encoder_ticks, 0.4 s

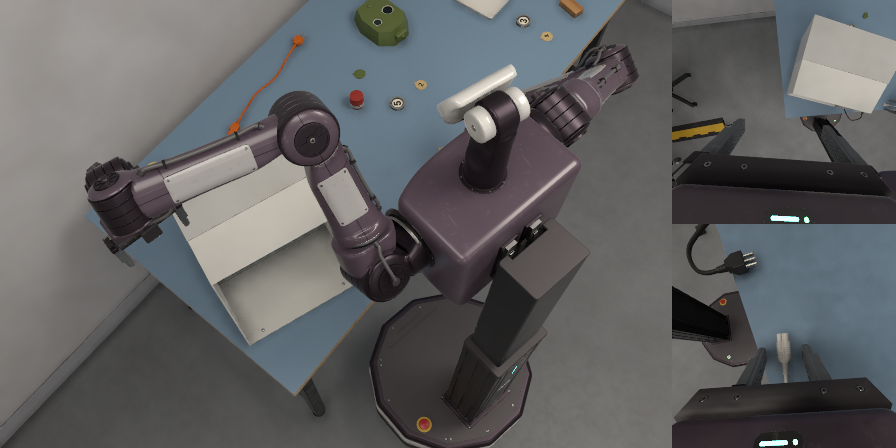R joints 17 66 -70 100 -33 -5 17, 294 -219 15, 4 46 -89, 100 -10 0, 50. L joints 150 -4 103 90 84 59 -172, 371 488 598, 0 0 -100, 0 -100 0, 110. Torso joints 887. Base. Camera -274 497 1700, 37 -22 -90, -64 -77 -7
2242,2798,1257,3189,1673,1995,2246,50,3750,2001,3222,3071,3004,2722,95,110,887,0,0,2048

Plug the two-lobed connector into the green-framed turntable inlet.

2239,2799,1256,3190,1681,1994,2242,1,3750,2002,3223,3070,3004,2723,95,110,887,0,0,2048
